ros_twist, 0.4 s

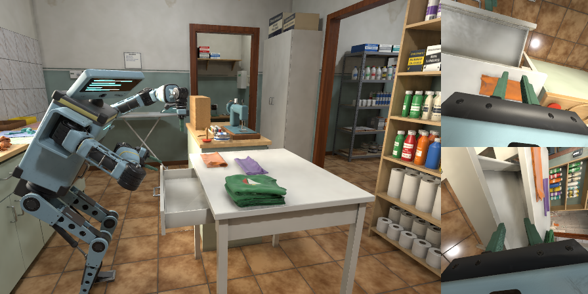R 434 -61 845, 88 4 -47, 47 1 88, 40. L 580 53 1028, 1 -1 -100, -2 100 -1, 27. Base. Camera 507 -1433 1291, 20 95 -25, 98 -20 1

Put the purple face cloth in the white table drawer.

right_twist: {linear: {x: 0.046, y: 0.006, z: 0.007}, angular: {x: 0.00, y: 0.00, z: 0.00}}
right_gripper: {position: 0.040}
left_twist: {linear: {x: 0.000, y: 0.000, z: 0.000}, angular: {x: 0.00, y: 0.00, z: 0.00}}
left_gripper: {position: 0.027}
cmd_vel: {linear: {x: 0.000, y: 0.000}, angular: {z: 0.000}}
